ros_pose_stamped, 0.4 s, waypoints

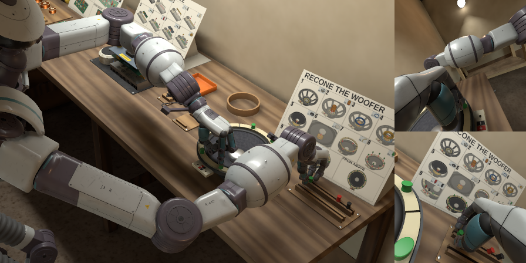R 979 -207 46, 6 2 -100, 93 36 6, 18, tips 21 39 154, 34 77 155, 9 78 154. L 688 -151 140, 12 -34 -93, -57 75 -34, 0, tips 29 -54 100, 26 -60 154, 8 -55 93. Base. Camera 215 -1285 1172, 26 75 -60, 95 -30 3
right_pose: {position: {x: 0.9791, y: -0.2073, z: 0.0460}, orientation: {x: 0.565, y: 0.825, z: 0.026, w: 0.019}}
right_gripper: {position: 0.0179}
right_thumb: {thumb_x: 0.0209, thumb_y: 0.0391, thumb_z: 0.1536}
right_index: {index_x: 0.0339, index_y: 0.0773, index_z: 0.1547}
right_middle: {middle_x: 0.0088, middle_y: 0.0776, middle_z: 0.1545}
left_pose: {position: {x: 0.6876, y: -0.1508, z: 0.1404}, orientation: {x: -0.303, y: 0.935, z: -0.181, w: 0.003}}
left_gripper: {position: 0.0000}
left_thumb: {thumb_x: 0.0292, thumb_y: -0.0543, thumb_z: 0.0999}
left_index: {index_x: 0.0258, index_y: -0.0597, index_z: 0.1536}
left_middle: {middle_x: 0.0082, middle_y: -0.0546, middle_z: 0.0932}
base: {forward: 0.0000, left: 0.0000, turn_left: 0.000}

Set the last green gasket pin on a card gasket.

right_pose: {position: {x: 0.9795, y: -0.2072, z: 0.0447}, orientation: {x: 0.562, y: 0.826, z: 0.026, w: 0.019}}
right_gripper: {position: 0.0045}
right_thumb: {thumb_x: 0.0210, thumb_y: 0.0470, thumb_z: 0.1536}
right_index: {index_x: 0.0340, index_y: 0.0695, index_z: 0.1548}
right_middle: {middle_x: 0.0088, middle_y: 0.0713, middle_z: 0.1546}
left_pose: {position: {x: 0.6899, y: -0.1469, z: 0.1645}, orientation: {x: -0.304, y: 0.937, z: -0.173, w: 0.003}}
left_thumb: {thumb_x: 0.0298, thumb_y: -0.0550, thumb_z: 0.1001}
left_index: {index_x: 0.0265, index_y: -0.0564, index_z: 0.1525}
left_middle: {middle_x: 0.0082, middle_y: -0.0545, middle_z: 0.0935}
base: {forward: 0.0001, left: -0.0001, turn_left: 0.000}
